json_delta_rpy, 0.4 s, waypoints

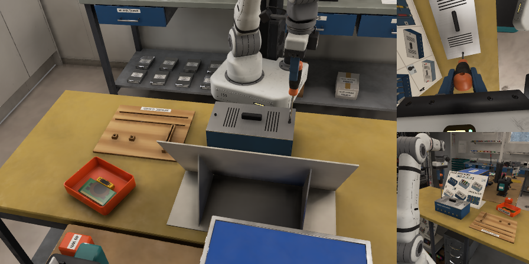R 462 320 1147, 1 0 -100, -99 -14 -1, 31. Camera 1295 542 1712, -62 -40 -67, -49 87 -7

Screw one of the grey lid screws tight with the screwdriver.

{"arm": {"position": {"x": 0.7, "y": 0.1, "z": 3.8}, "rotation": {"roll": 0.0, "pitch": 0.6, "yaw": -19.2}, "grip": 0.00}}
